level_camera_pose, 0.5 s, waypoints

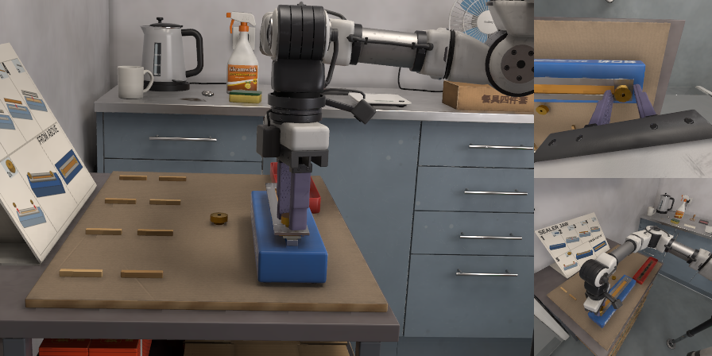R 40 256 887, 0 100 0, 29 0 -96, 37. Base. Camera 349, 1 23 97, 100 -4 0
R510564472500600500529500404037 B500500500

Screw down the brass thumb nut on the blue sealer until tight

R510564472500600500586500448037
